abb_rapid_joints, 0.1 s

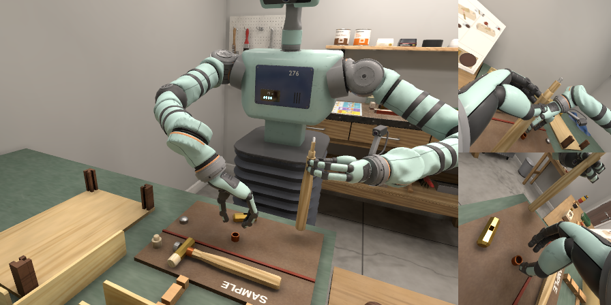R joints 76 22 -64 58 125 -76 -38, 530 35 922, 0 0 -100, -17 99 0, 30, tips 13 18 104, 20 60 105, 5 60 105. L joints 17 66 -30 117 15 9 130, 462 171 1054, 10 -100 0, -99 -10 -5, 10, tips 14 -29 105, 19 -52 105, 5 -50 105. Torso joints 280. Base. Camera 993 224 1260, -85 -39 -35, -42 91 3
T_ROB_R: MoveAbsJ [75.9,22.4,-64.1,58.4,125.2,-76.3,-37.6], vmax, fine, tool0;
T_ROB_R: g_MoveTo 29.8;
T_ROB_R: Set_thumb [12.8,17.9,104.4];
T_ROB_R: Set_index [19.7,60.5,104.9];
T_ROB_R: Set_middle [5.4,60.1,105.1];
T_ROB_L: MoveAbsJ [17.4,66.4,-30.1,117.1,14.7,9.2,129.8], vmax, fine, tool0;
T_ROB_L: g_MoveTo 9.9;
T_ROB_L: Set_thumb [14.0,-28.7,104.5];
T_ROB_L: Set_index [19.1,-52.1,105.0];
T_ROB_L: Set_middle [4.6,-50.3,105.2];
Set_torso [280.1];
Set_base [0.0,0.0,0.0];

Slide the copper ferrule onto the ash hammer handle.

T_ROB_R: MoveAbsJ [75.8,22.3,-64.1,58.5,125.0,-76.0,-37.6], vmax, fine, tool0;
T_ROB_R: g_MoveTo 30.1;
T_ROB_R: Set_thumb [12.9,17.7,104.4];
T_ROB_R: Set_middle [5.4,60.3,105.2];
T_ROB_L: MoveAbsJ [17.5,66.4,-30.2,117.2,14.7,9.1,129.9], vmax, fine, tool0;
T_ROB_L: g_MoveTo 0.0;
T_ROB_L: Set_thumb [16.1,-52.7,94.4];
T_ROB_L: Set_index [17.9,-40.9,100.9];
T_ROB_L: Set_middle [4.3,-38.3,99.4];
Set_base [-0.1,0.0,0.0];
